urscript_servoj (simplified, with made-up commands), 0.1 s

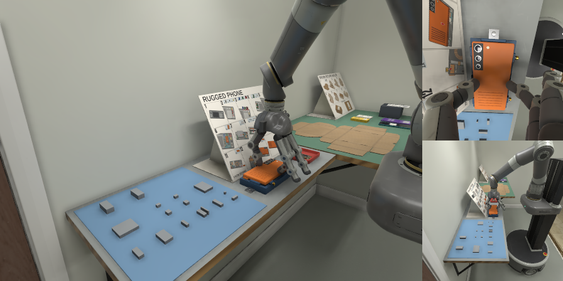R joints -67 38 -78 131 34 61 122, 448 5 857, 0 0 -100, -100 6 0, 55, tips 0 -39 176, 30 108 170, 0 39 178, -30 104 173. Torso joints 671. Base. Camera 131 664 1183, 61 -72 -33, -76 -65 -1
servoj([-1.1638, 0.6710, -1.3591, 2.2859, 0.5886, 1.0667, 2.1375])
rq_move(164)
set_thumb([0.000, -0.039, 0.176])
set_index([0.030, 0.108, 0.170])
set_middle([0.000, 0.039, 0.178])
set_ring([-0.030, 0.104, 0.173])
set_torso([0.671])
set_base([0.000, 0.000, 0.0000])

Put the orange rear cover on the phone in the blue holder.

servoj([-1.1638, 0.6690, -1.3611, 2.2877, 0.5904, 1.0630, 2.1351])
set_thumb([0.000, -0.042, 0.176])
set_index([0.030, 0.119, 0.162])
set_ring([-0.030, 0.120, 0.162])
set_base([0.000, 0.000, 0.0001])
